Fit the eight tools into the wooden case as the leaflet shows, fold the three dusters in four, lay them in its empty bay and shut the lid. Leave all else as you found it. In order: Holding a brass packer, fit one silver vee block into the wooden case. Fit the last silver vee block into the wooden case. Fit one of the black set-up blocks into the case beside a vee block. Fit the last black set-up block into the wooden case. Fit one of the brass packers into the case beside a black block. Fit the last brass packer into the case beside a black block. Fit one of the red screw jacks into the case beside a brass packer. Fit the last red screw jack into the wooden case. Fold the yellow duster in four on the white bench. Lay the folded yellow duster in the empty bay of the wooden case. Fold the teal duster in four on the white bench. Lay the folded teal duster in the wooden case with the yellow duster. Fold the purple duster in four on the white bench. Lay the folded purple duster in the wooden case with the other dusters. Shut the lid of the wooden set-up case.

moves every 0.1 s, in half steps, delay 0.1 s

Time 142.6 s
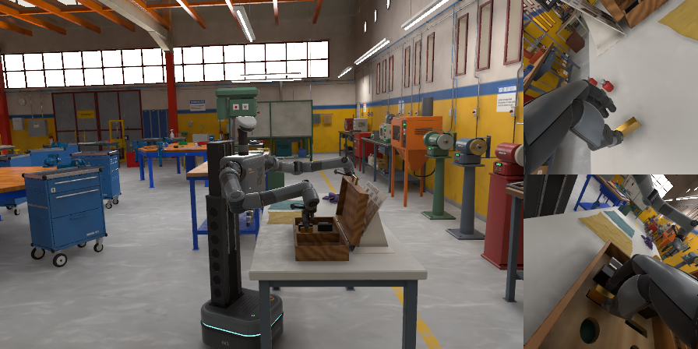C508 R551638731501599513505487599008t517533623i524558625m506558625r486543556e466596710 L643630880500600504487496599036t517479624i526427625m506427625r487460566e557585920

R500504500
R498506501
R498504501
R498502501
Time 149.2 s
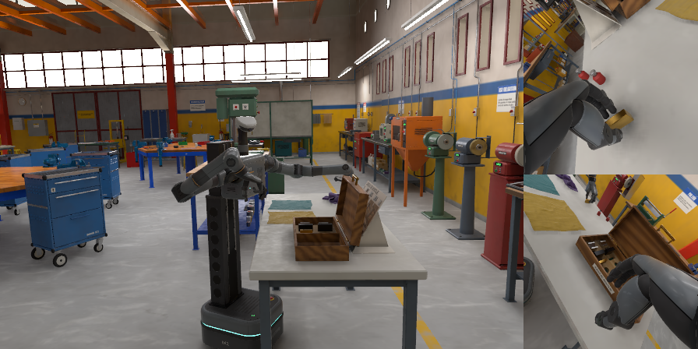C508 R485590702501600500593499536059t517509624i527585625m506585625r487540567e396584728 L644643880500600504487496599030t517476624i526430625m506430625r487460567e557590918

R500500500
hold
hold
L499500498
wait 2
Lt500497500i500502500m500502500
Lt500495500i500505500m500505500
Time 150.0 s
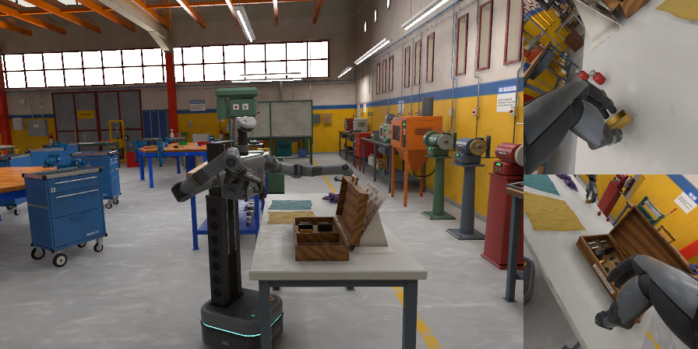C508 R485590702501600500593499536059t517509624i527585625m506585625r487540567e396584728 L643643879500600504487496599030t517476624i526430625m506430625r487460567e557590918

Lt500495500m500505500
Lt500496500i500505500m500505500
Lt500496500i500505500m500505500
Lt500496500i500505500m500505500
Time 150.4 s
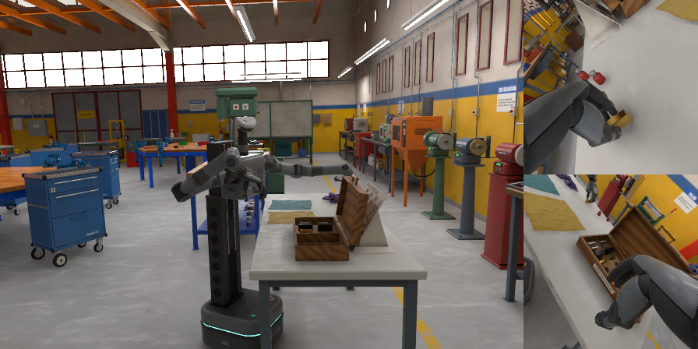C508 R485590702501600500593499536059t517509624i527585625m506585625r487540567e396584728 L643643879500600504487496599019t517471624i525436625m506435625r487460567e557590918

Lt500496500i500505500m500505500
Lt500496500i500505500m500505500
Lt500499500i500501500m500501500
Lt501491497i500504498m500504498r500500499
L498502501t502481493i499509496m500508495r500500497
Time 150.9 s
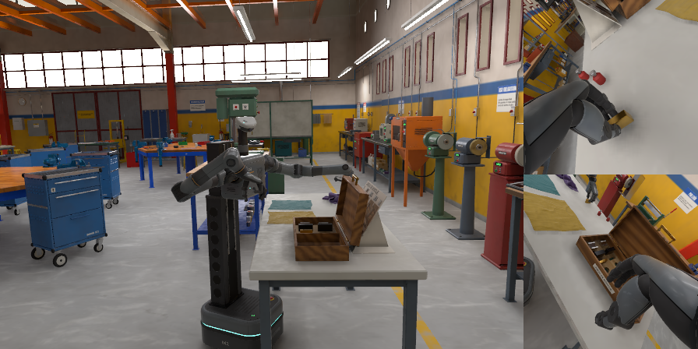C508 R485590702501600500593499536059t517509624i527585625m506585625r487540567e396584728 L643643879500600504487496599012t517468624i525440625m506440625r487460567e557590918

Lt503474489i499512495m500512494
Lr500500497
Li499513496r500500497
Lt503477491r500500497
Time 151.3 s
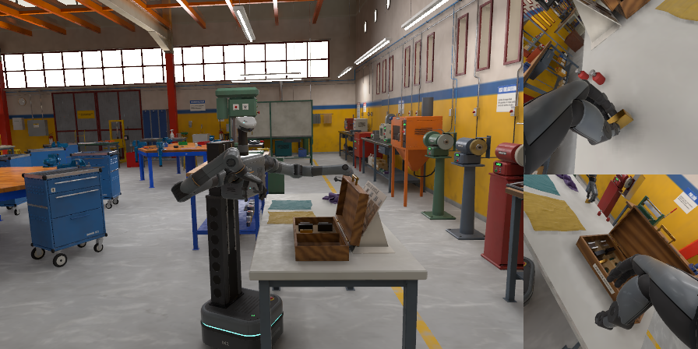C508 R485590702501600500593499536059t517509624i527585625m506585625r487540567e396584728 L643643880500600504487496599008t517465623i525440624m506441624r487460564e557590918

Li499514495r500500497
hold
L500500500r500500497
L500494500
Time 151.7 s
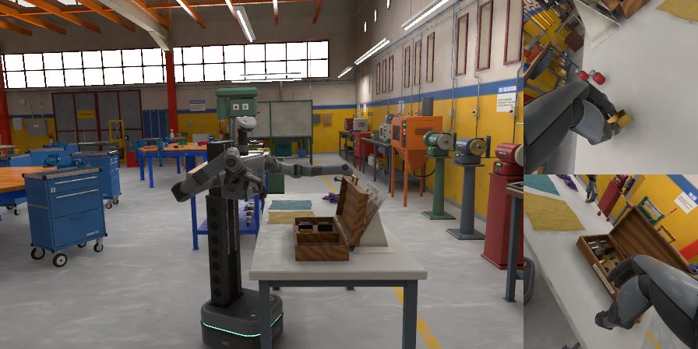C508 R485590702501600500593499536059t517509624i527585625m506585625r487540567e396584728 L643643880500600504487496599008t517465623i525441625m506441624r487460560e557590918

L500488500
L500474500i499513495r500499498
L500462500
L500448500e499474508
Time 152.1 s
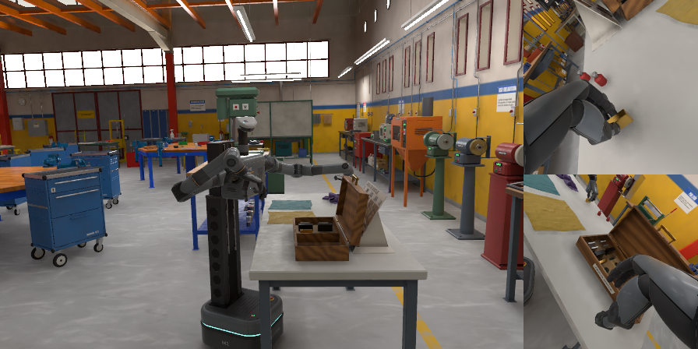C508 R486590702501600500593499536059t517509624i527585625m506585625r487540567e396584728 L643640880500600504488496599008t517465623i525441625m506441624r487459557e557589918

L499440498r500498499
L496438495
L493442491
L484450480
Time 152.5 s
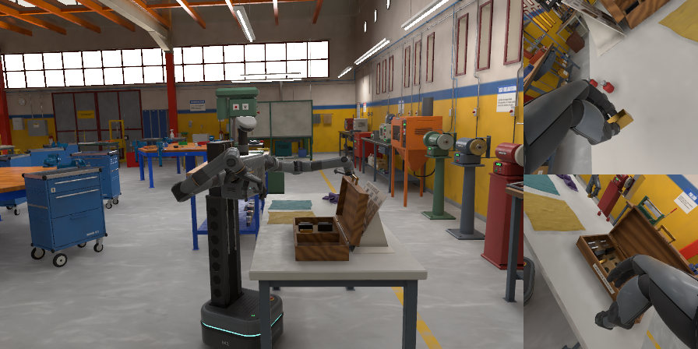C508 R485590702501600500593499536059t517509624i527585625m506585625r487540567e396584728 L643628879500600504487496599008t517465623i525441625m506441624r486457556e557584920

L475458469
L464470455497502500500
L457480442
L450488435498502501500
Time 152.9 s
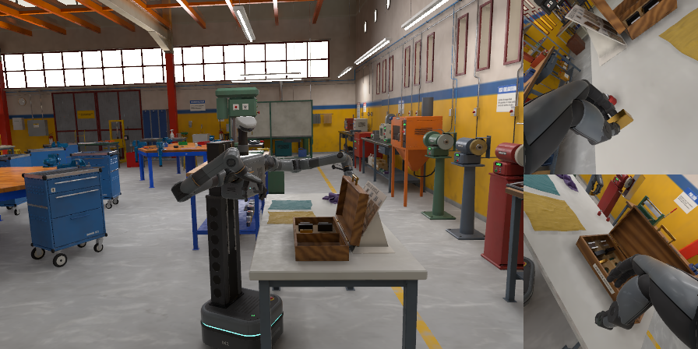C508 R485590702501600500593499536059t517509624i527585625m506585625r487540567e396584728 L637620871500600503488497599008t517465623i525441625m506441624r486457556e555581923

L447490430498504501500e488490514
L444492427
L443492425
L444492427497502500500
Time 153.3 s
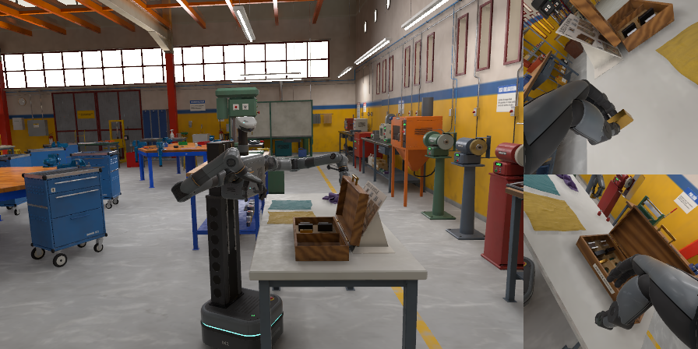C508 R485590702501600500593499536059t517509624i527585625m506585625r487540567e396584728 L625618856500600503490497599008t517465623i525441625m506441624r486457556e553580926

L445492428497504500500
L445492428
L444492427498504501500
L444492427
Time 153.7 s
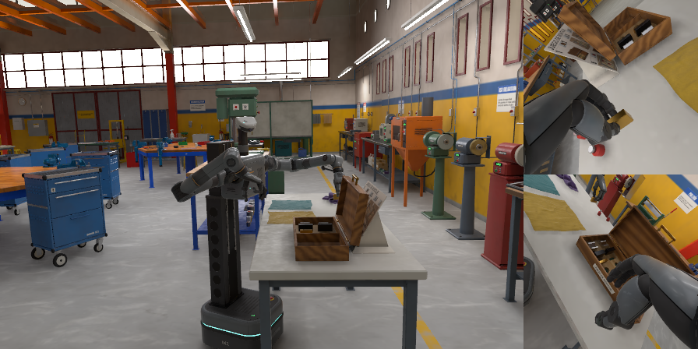C508 R485590702501600500593499536059t517509624i527585625m506585625r487540567e396584728 L614617840500600502492498600008t517465623i525441625m506441624r486457556e552581926

L447492427499502498500
L445492428499502498500
L445492428497504500500
L444492427
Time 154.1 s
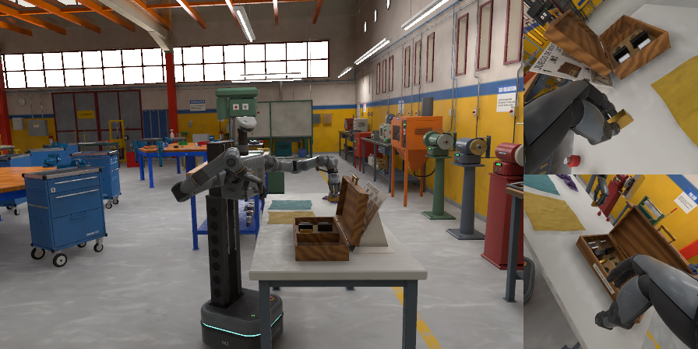C508 R485590702501600500593499536059t517509624i527585625m506585625r487540567e396584728 L602616824500600501494499600008t517465623i525441625m506441624r486457556e555583923

L446492426
L449492426498502501500
L451492426498504501500
L456494422500504500500
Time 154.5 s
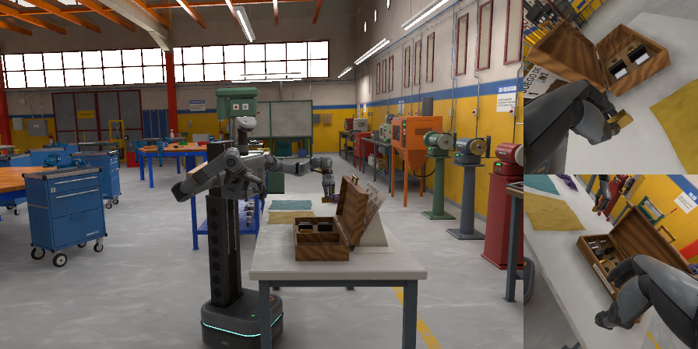C508 R485590702501600500593499536059t517509624i527585625m506585625r487540567e396584728 L590614808500600500496500600008t517465623i525441625m506441624r486457556e561587915

L464496419
L473498414502504499500
L480498414
L486498412503502500500
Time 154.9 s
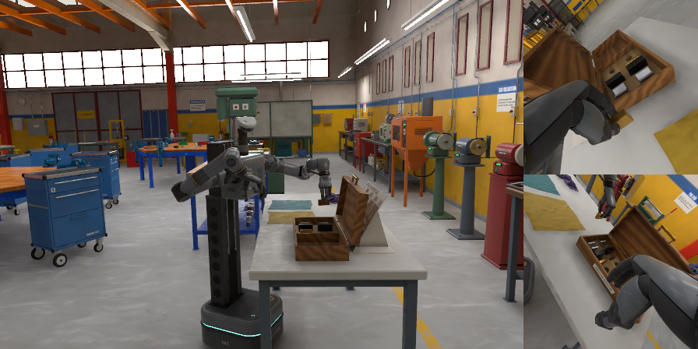C508 R485590702501600500593499536059t517509624i527585625m506585625r487540567e396584728 L583614790500600502499498600008t517465623i525441625m506441624r486457556e567590901

L489500409503502500500
L489500409504504499500
L489500409
L489500409502504499500
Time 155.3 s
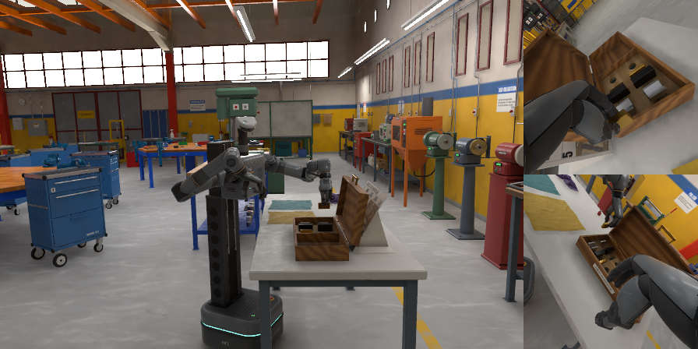C508 R485590702501600500593499536059t517509624i527585625m506585625r487540567e396584728 L581614771500600505501495600008t517465623i525441625m506441624r486457556e572591880

L489500409504504499500
L489500409
L491500408503502500500
L491502412503504500500
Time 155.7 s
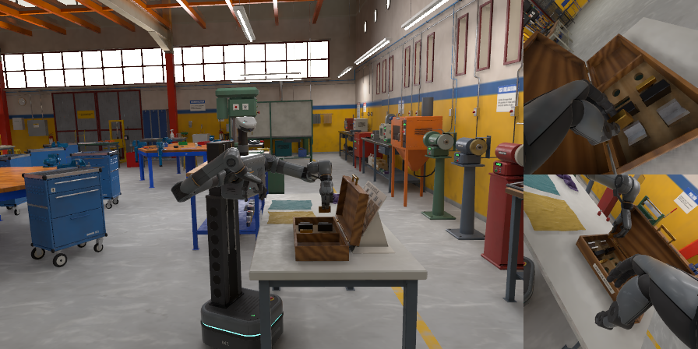C508 R485590702501600500593499536059t517509624i527585625m506585625r487540567e396584728 L578615749500600509503491600008t517465623i525441625m506441624r486457556e572587855

L491502415502504499500
L491506425502502499500
L493508437502502499500
L497516454
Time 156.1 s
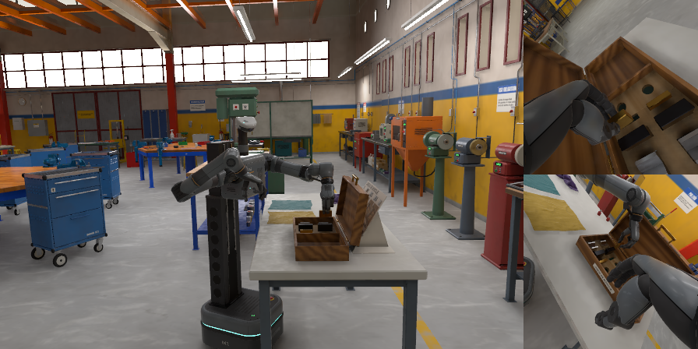C508 R485590702501600500593499536059t517509624i527585625m506585625r487540567e396584728 L576617732501599512506488599008t517465623i525441625m506441624r486457556e566582837

L499522470
L500528484t502478491i499514494e492502486
L501530494
L500526500
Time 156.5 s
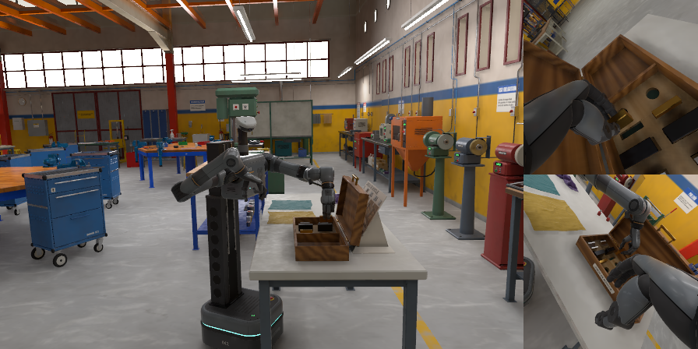C508 R485590702501600500593499536059t517509624i527585625m506585625r487540567e396584728 L576622728501599512506488599008t517465623i525441625m506441624r486457556e563582833

L500522503500500500500
L500514500
L500508500
hold
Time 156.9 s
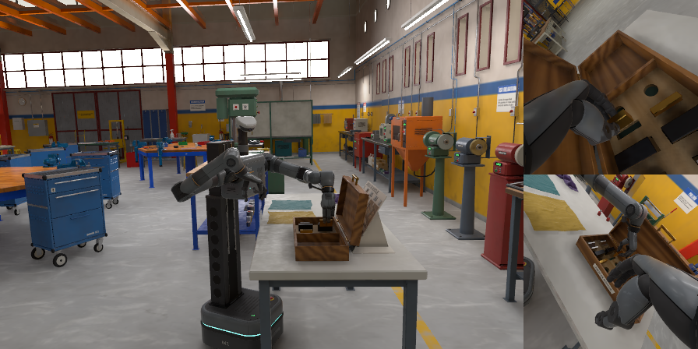C508 R485590702501600500593499536059t517509624i527585625m506585625r487540567e396584728 L576626728501599512506488599008t517465623i525441624m506441624r486457556e563584834

L500500503
hold
hold
L500500500
L500504500
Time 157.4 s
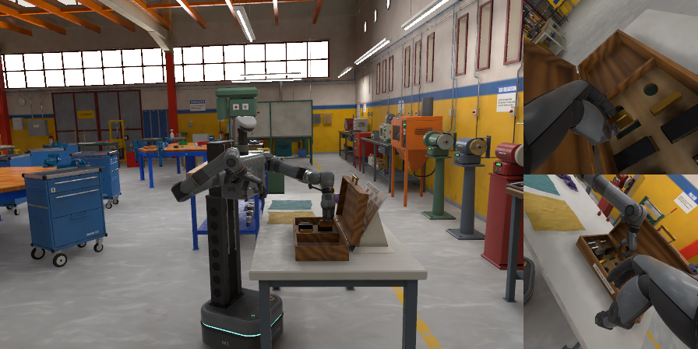C508 R485590702501600500593499536059t517509624i527585625m506585625r487540567e396584728 L576627728501599512506488599008t517465623i525441624m506441624r486457556e563585834

L498510501
L500514503
L500516503
L500516503
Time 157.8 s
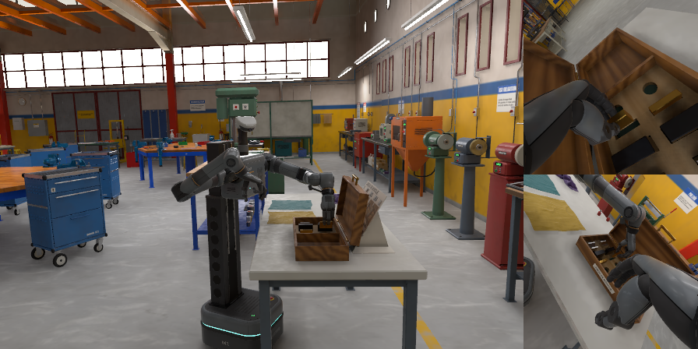C508 R485590702501600500593499536059t517509624i527585625m506585625r487540567e396584728 L576629728501599512506488599008t517465623i525441624m506441624r486457556e562586834

L500516503
L500516503
L500514503
L498510501
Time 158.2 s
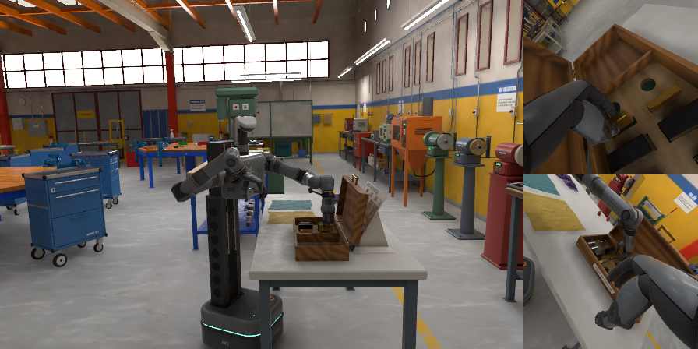C508 R485590702501600500593499536059t517509624i527585625m506585625r487540567e396584728 L576634728501599512506488599008t517465623i525441624m506441624r486457556e562588835

L500506500
L500502500
hold
L498498501
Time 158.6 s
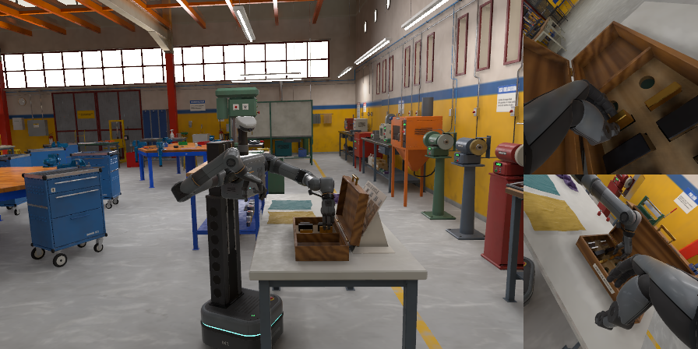C508 R485590702501600500593499536059t517509624i527585625m506585625r487540567e396584728 L576635728501599512506488599008t517465623i525441624m506441624r486457556e562589834

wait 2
L501498502
L503500500t504477491
L502502499
L500502500
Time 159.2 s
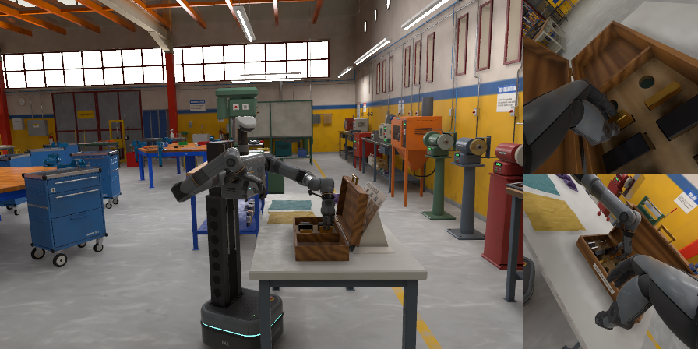C508 R485590702501600500593499536059t517509624i527585625m506585625r487540567e396584728 L576636729501599512506488599008t517465623i525441624m506441624r486457556e562589835

L498504501
L498504501
L498504501
hold
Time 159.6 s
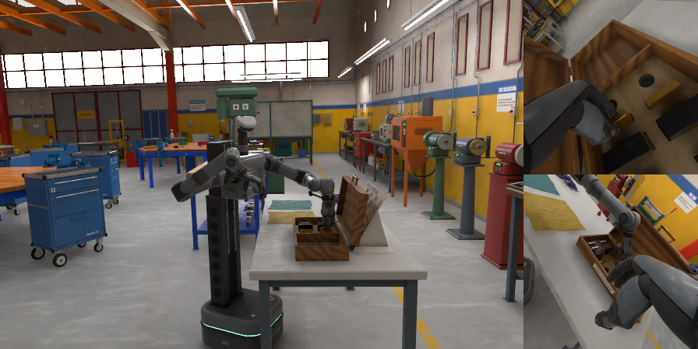C508 R485590702501600500593499536059t517509624i527585625m506585625r487540567e396584728 L576637729501599512506488599008t517465623i525441624m506441624r486457556e562589835

hold
hold
L501500502
L501502502
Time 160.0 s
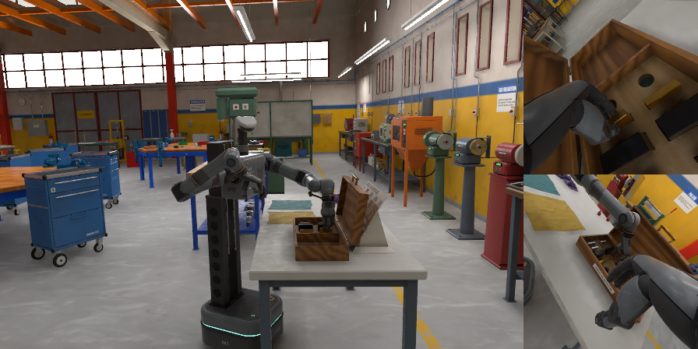C508 R485590702501600500593499536059t517509624i527585625m506585625r487540567e396584728 L576637729501599512506488599008t517465623i525441624m506441624r486457556e561590835

L498504501
L498504501
hold
L501500502
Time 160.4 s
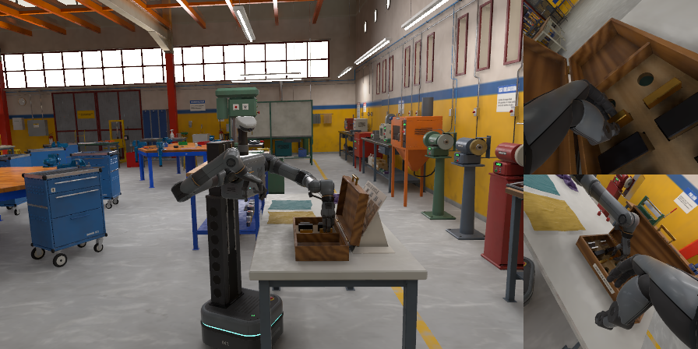C508 R485590702501600500593499536059t517509624i527585625m506585625r487540567e396584728 L576639729501599512506488599008t517465623i525441624m506441624r486457556e561590835

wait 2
L498498501
hold
L498500501t502483494i499511496m500509496
Lt501494499i500504499m500503499
Lt500501500i500499500m500499500
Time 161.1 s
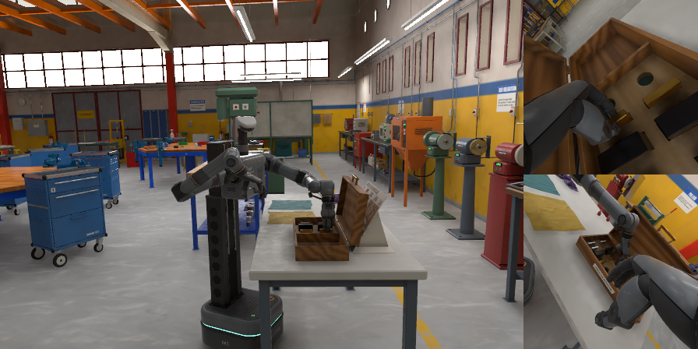C508 R485590702501600500593499536059t517509624i527585625m506585625r487540567e396584728 L576639729501599512506488599009t517466623i525441624m506441624r486457556e561590835

Lt500501500
Lt500501500i500498500m500498500
L500498500t500501500i500498500m500498500
Lt500502500i500497500m500497500
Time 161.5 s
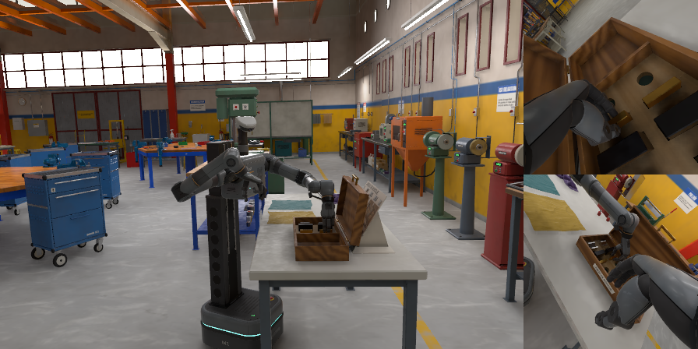C508 R485590702501600500593499536059t517509624i527585625m506585625r487540567e396584728 L576639729501599512506488599013t517468624i525439625m506439625r486457556e561590835

Lt500502499
hold
Lt501501499
hold
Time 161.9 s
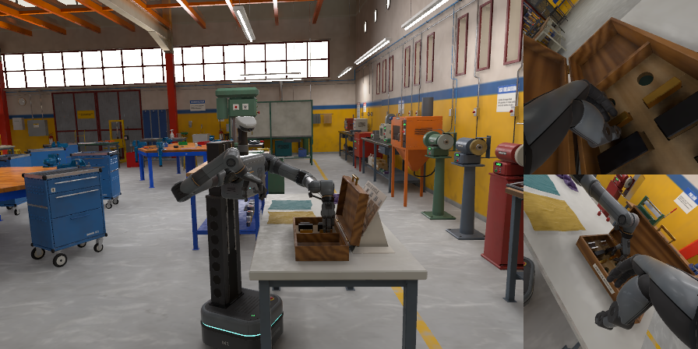C508 R485590702501600500593499536059t517509624i527585625m506585625r487540567e396584728 L576639729501599512506488599018t517471623i525436625m506436625r486457556e561590835

hold
Lt500499500
L502500499
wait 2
L499500498
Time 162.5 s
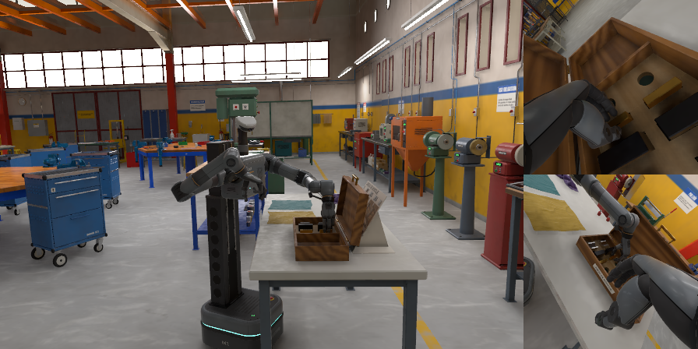C508 R485590702501600500593499536059t517509624i527585625m506585625r487540567e396584728 L576639729501599512506488599019t518471623i525436625m506436625r486457556e561590834

hold
hold
Lt500498501
hold
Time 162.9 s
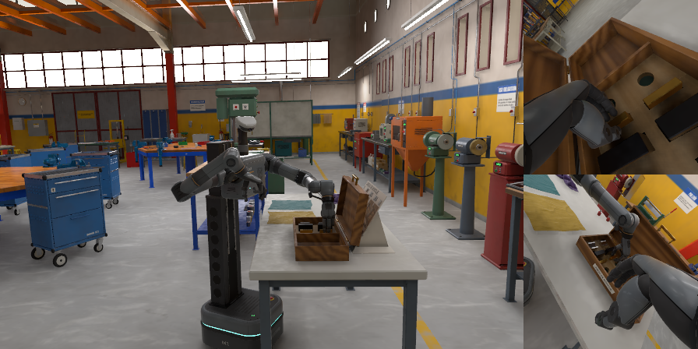C508 R485590702501600500593499536059t517509624i527585625m506585625r487540567e396584728 L576639728501599512506488599018t517471623i525436625m506436625r486457556e561590834

Lt499500500i500499500m500498500
L500496500t499501500i500498500r500501505
L500490500
L500484500t500501500r500501505
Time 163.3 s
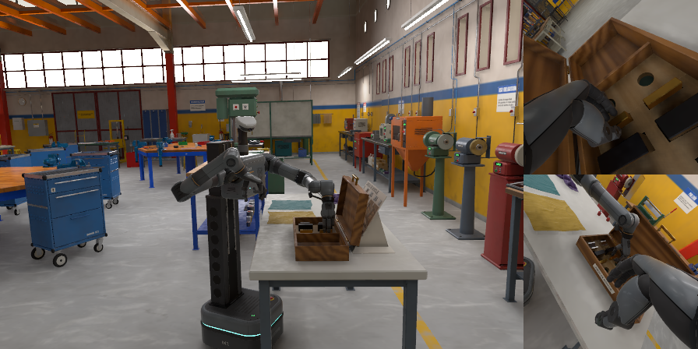C508 R485590702501600500593499536059t517509624i527585625m506585625r487540567e396584728 L576638728501599512506488599020t517471624i525435625m506434625r487458558e561590834

L500478500t500501500r500501505
L500474497r500501505
L500474497r500501504
L499480498
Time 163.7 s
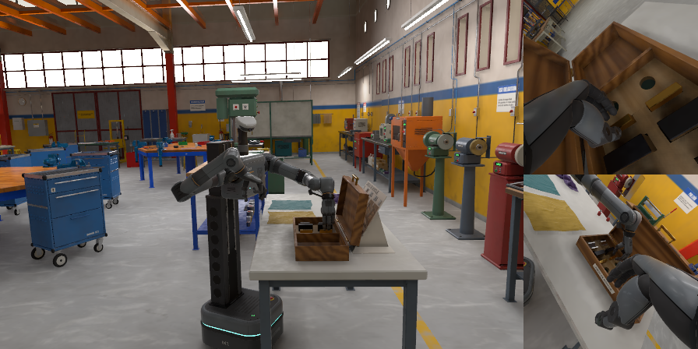C508 R485590702501600500593499536059t517509624i527585625m506585625r487540567e396584728 L576634728501599512506488599021t517472624i525434625m506434625r487459564e562588834

L500484500
hold
L500496500r500500501
hold
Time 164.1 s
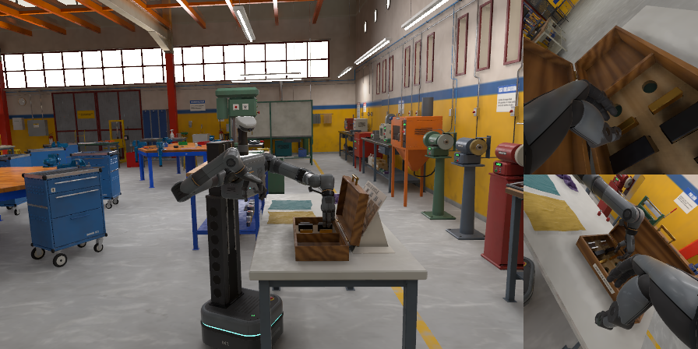C508 R485590702501600500593499536059t517509624i527585625m506585625r487540567e396584728 L576631728501599512506488599021t517472624i525434625m506434625r487459566e562587834

hold
L498494501499500498500t500504500i500496500m500496500
L497486502497498500500t500510500i501491500m500491500
L495476507494498499500t500514500i501486500m500486500
L490468510493498501500t500514500i501487500m500487500e517496525
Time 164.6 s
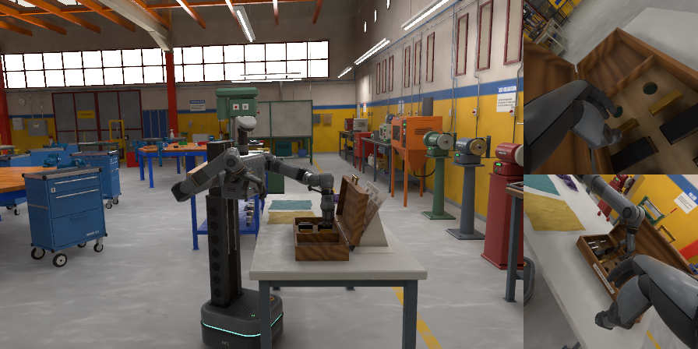C508 R485590702501600500593499536059t517509624i527585625m506585625r487540567e396584728 L575629728501599510505490599033t517478624i526428625m506428625r487459567e562587834

L488460517491498502500i501491500m500491500
L486454524491496502500
L487456538490492500500
L490460554491488502500
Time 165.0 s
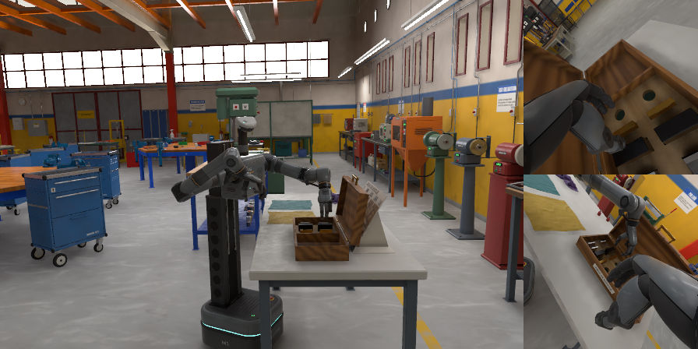C508 R485590702501600500593499536059t517509624i527585625m506585625r487540567e396584728 L572620732501600504503496600056t516489624i527417625m506417625r487459567e566587841

L493470572494486502500
L495476586496484501500
L496484598497480500500
L498488607500478500500
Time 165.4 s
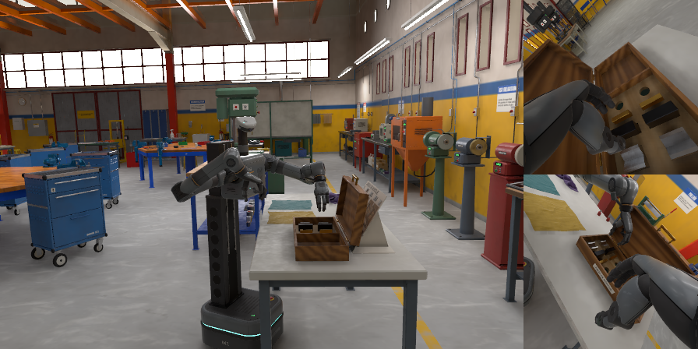C508 R485590702501600500593499536059t517509624i527585625m506585625r487540567e396584728 L571614748500600498491502600056t516490624i527417625m506417625r487459567e571590857

L500492610500478500500
L502492608498480501500
L512494605498478501500
L523494602500478500500
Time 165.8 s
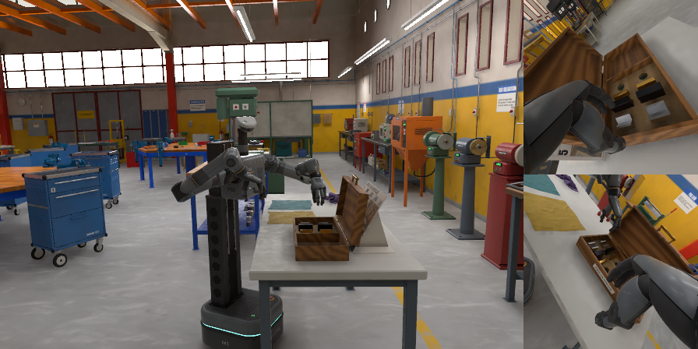C508 R485590702501600500593499536059t517509624i527585625m506585625r487540567e396584728 L571611771501600496475504597056t516490624i527417625m506417625r487459567e571594879

L536498597500476500500e479486596
L548500592500476500500e475482591
L560502588500476500500
L569504583499476498500
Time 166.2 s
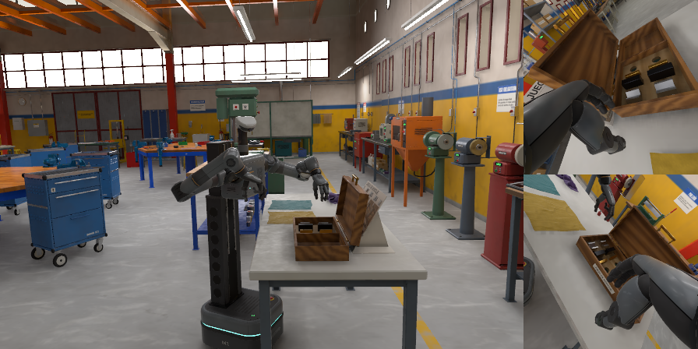C508 R485590702501600500593499536059t517509624i527585625m506585625r487540567e396584728 L580611791502600495459505591056t516490624i527417625m506417625r487459567e567592900

L573506582499476498500
L573506582499474498500
L572506581499474498500
L569506578499476498500
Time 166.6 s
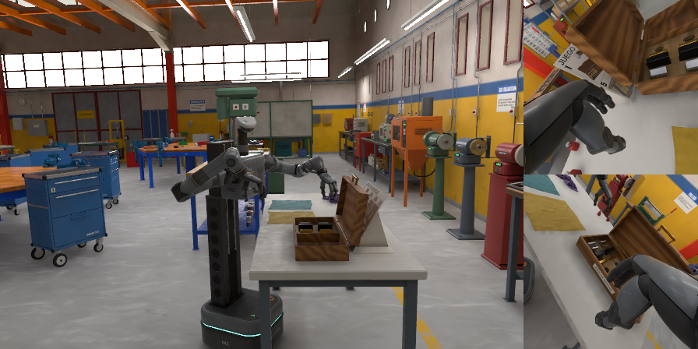C508 R485590702501600500593499536059t517509624i527585625m506585625r487540567e396584728 L595612809504600494442507581056t516490624i527417625m506417625r487459567e559589916

L572510571499478498500
L571514564499480498500
L571518554499482498500
L572520545500486497500
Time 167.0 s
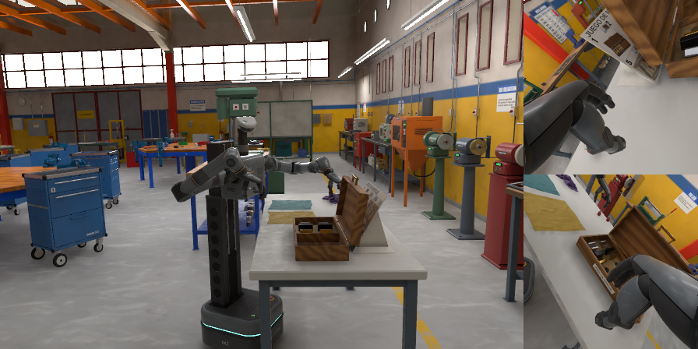C508 R485590702501600500593499536059t517509624i527585625m506585625r487540567e396584728 L611614824506600493430509571056t516490624i527417625m506417625r487459567e553585925

L573524537502488499500
L571526531500488500500
L569526529499488498500
L571526531499488498500
